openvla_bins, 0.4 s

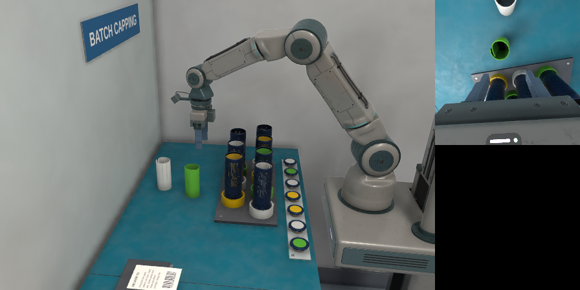R -53 -13 1309, 1 90 43, 21 -42 88, 67. Base. Camera 756, 0 -90 -43

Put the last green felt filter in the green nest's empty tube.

106 165 139 128 128 128 155 128 128 128
